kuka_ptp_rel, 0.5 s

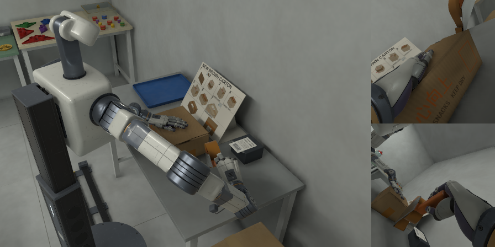R joints 46 94 -97 85 27 89 23, 360 -437 242, 56 71 -44, 2 51 86, 15, tips 19 30 124, 23 60 126, 8 60 125, -10 44 56, -22 42 51. L joints 8 24 -38 106 41 -34 -16, 474 -3 67, 26 -37 -89, -59 67 -45, 29, tips 56 -104 74, 26 -144 97, 4 -154 102, -18 -145 97, -40 -123 85. Torso joints 744. Base. Camera -411 -1052 1154, 56 58 -59, 73 -69 0

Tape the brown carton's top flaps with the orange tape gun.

R: PTP_REL {A1 0.76, A2 -10.37, A3 1.40, A4 -7.51, A5 0.09, A6 6.39, A7 17.46}
R: GRIP(0.0)
L: GRIP(26.9)
L: SET_thumb({thumb_x 0.0, thumb_y 0.9, thumb_z 0.8})
